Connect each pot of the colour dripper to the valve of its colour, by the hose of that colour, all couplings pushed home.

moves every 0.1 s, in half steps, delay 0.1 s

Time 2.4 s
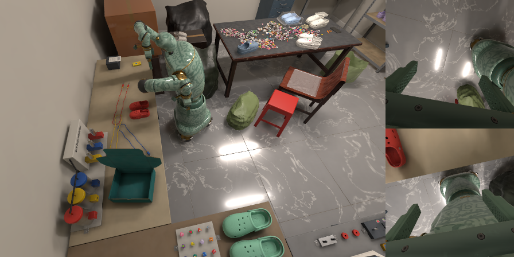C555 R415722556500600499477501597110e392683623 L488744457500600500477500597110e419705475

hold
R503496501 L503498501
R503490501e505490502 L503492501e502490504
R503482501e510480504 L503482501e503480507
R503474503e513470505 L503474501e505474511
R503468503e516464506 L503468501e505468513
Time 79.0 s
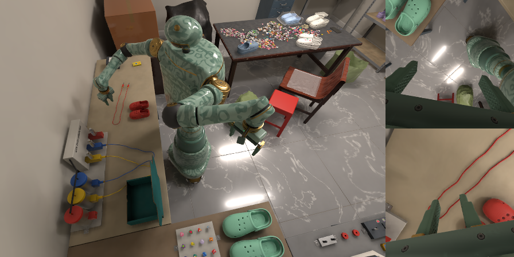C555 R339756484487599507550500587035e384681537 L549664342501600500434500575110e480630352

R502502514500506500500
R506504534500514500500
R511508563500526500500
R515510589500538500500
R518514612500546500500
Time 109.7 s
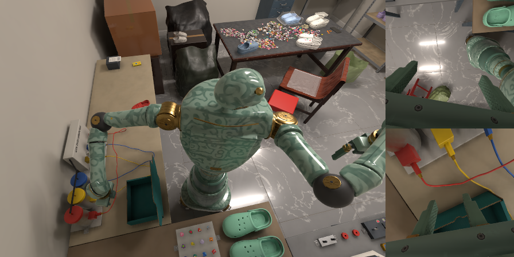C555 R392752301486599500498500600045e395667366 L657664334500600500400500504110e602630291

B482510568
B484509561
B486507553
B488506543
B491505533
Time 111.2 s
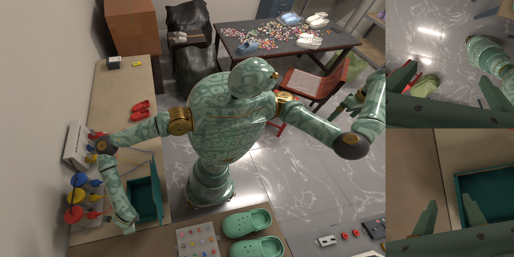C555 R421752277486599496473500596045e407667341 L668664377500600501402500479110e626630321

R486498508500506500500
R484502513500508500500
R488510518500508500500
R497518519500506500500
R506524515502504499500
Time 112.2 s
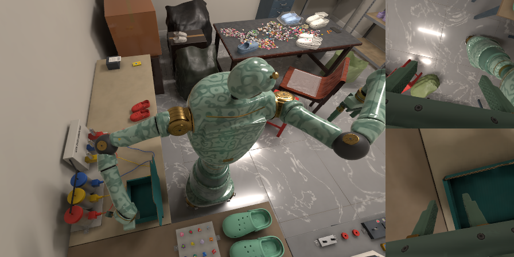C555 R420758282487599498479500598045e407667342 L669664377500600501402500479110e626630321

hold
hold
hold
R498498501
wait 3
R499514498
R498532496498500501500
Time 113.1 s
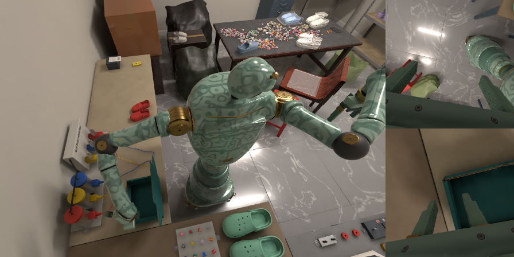C555 R420759282487599498479500598045e407668342 L669664377500600501402500479110e626630321

R498548496498498501500
R499556498
R502550499
R502534499
R500516500
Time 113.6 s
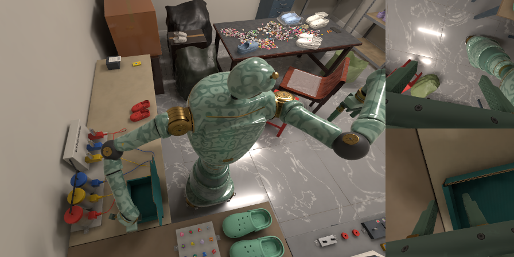C555 R419771281486599497479500598045e410679341 L668664377500600501402500479110e626630321

hold
hold
R500498500500500500497
hold
R500498500500500500497
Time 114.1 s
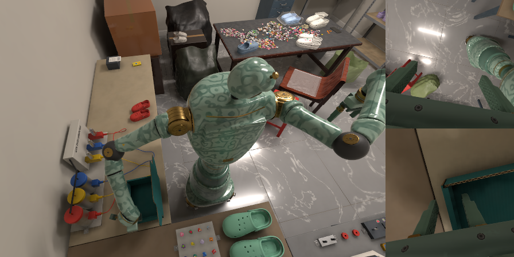C555 R419772281486599497479500598042e410679341 L669664377500600501402500479110e626630321

hold
R501500502500500500497
hold
R500500500500500500497
hold
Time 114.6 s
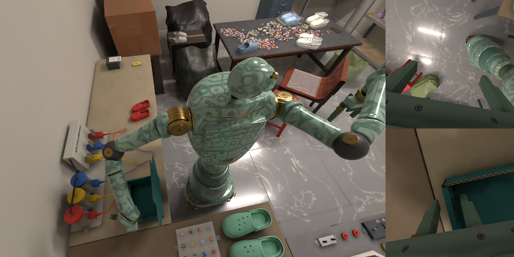C555 R419772281486599497479500598033e410679341 L669664377500600501402500479110e626630321

R500498500500500500497
hold
R500498500500500500497
hold
R500500500500500500497
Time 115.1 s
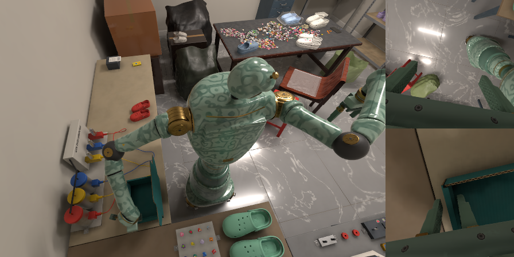C555 R419772281486599497479500598027e410679341 L669664377500600501402500479110e626630321

hold
R501500502500500500497
hold
R500498500500500500497
R500498500
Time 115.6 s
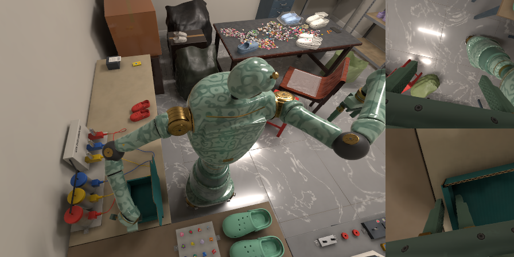C555 R419772281486599497479500598018e410679341 L669664377500600501402500479110e626630321

R500500500500500500497
hold
R500500500500500500497
hold
R500498500500500500497
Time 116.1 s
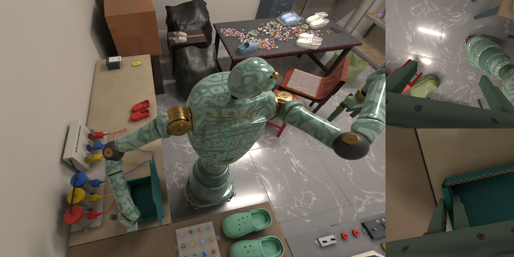C555 R419772281486599497479500598013e410679341 L669664377500600501402500479110e626630321

hold
R501500502500500500497
hold
hold
hold
R503498501500496500500
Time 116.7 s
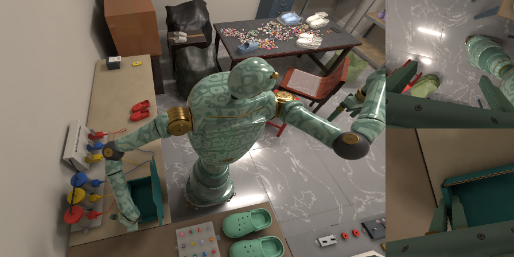C555 R419772281486599497479500598009e410679341 L669664377500600501402500479110e626630321

R506498504500490500500
R511498506500484500500
R517498510500476500500
R525496513502468499500
R527496519502464499500
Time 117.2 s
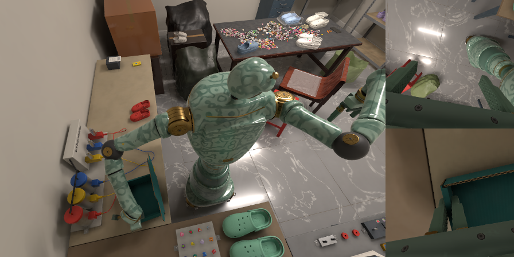C555 R423772283487599494461501592009e409677342 L669664377500600501402500479110e626630321

R528498521500464500500
R530500525500462500500
R529498527502462499500
R527498530502462499500
R526500532501462497500
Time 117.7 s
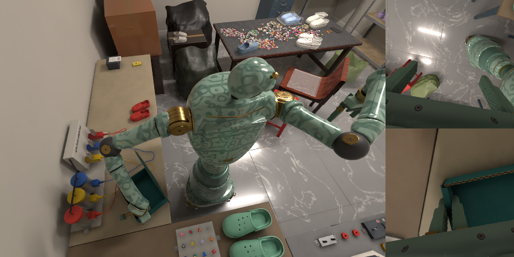C555 R431772289490599490431500573009e408673344 L669664377500600501402500479110e626630321

R527498534501462497500
R525498539500462500500
R524498542500462500500
R523498545502462499500
R521498545502462499500
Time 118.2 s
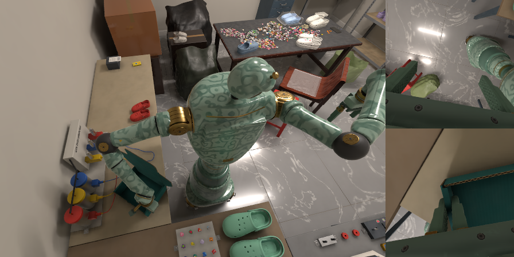C555 R438772299494599487410501543009e406667345 L669664377500600501402500479110e626630321

R517498547500464500500
R517498551500464500500
R513498553503462501500
R511500554503464501500
R509500548502468499500
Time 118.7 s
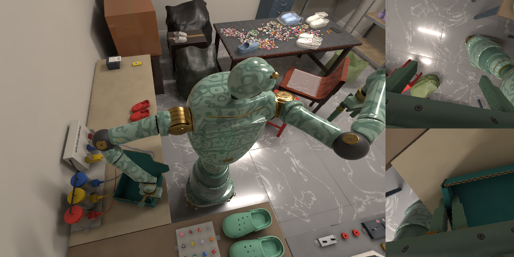C555 R443772313499599485400500510009e405661345 L669664377500600501402500479110e626630321

R507500543502472499500
R501500530503480501500
R501500519501488502500
hold
R500500504500498500521
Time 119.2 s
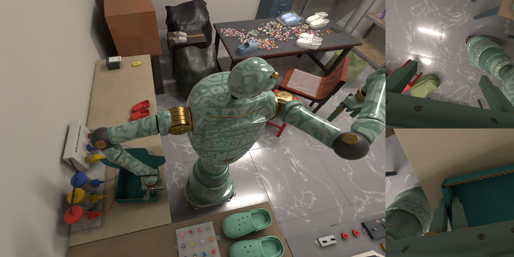C555 R444772320501599486400500493009e405659345 L669664377500600501402500479110e626630321

hold
hold
hold
R500494500500502500505
R500470500
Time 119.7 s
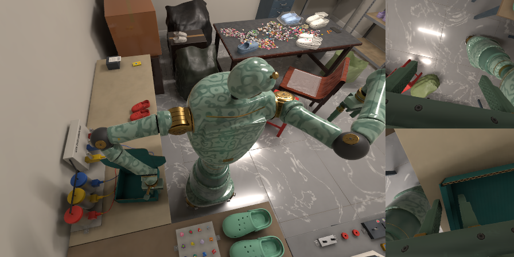C555 R444772320501599486400500493035e405659345 L669664377500600501402500479110e626630321

R499444498
R499432498
R500436500
R501460502
R500486500
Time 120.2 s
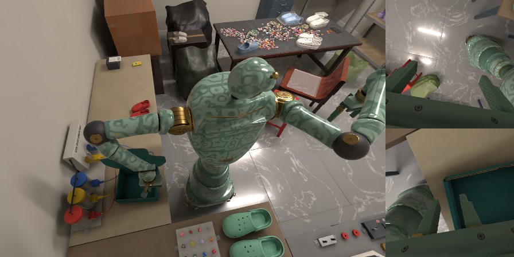C555 R444757320501599486400500493035e407642342 L669664377500600501402500479110e626630321

hold
hold
R496496486500500500540
R493490473500498500540
R494478459500498500540
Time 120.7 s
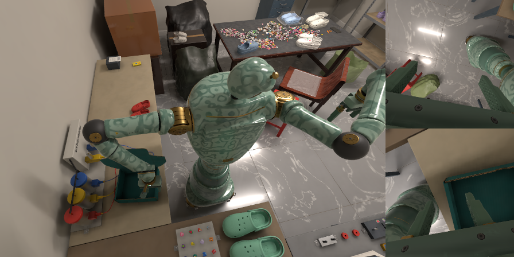C555 R443756317501599486400500493075e407641342 L669664377500600501402500479110e626630321

R499466451500500500535
R508456456
R515454468
R517464484
R514476496
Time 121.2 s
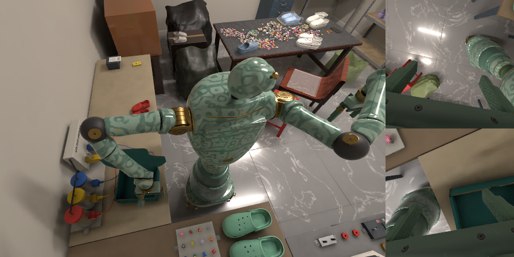C555 R446746307501599486400500493110e411633339 L669664377500600501402500479110e626630321

R507488501500502500500
hold
hold
hold
hold
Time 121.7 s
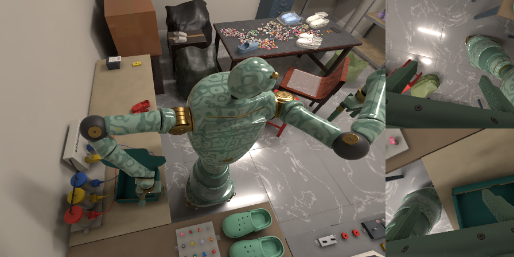C555 R447744308501599486400500493110e411631339 L669664377500600501402500479110e626630321

hold
hold
hold
hold
hold
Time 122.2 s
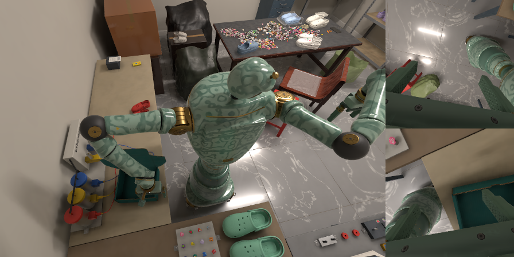C555 R447744308501599486400500493110e411631339 L669664377500600501402500479110e626630321

done
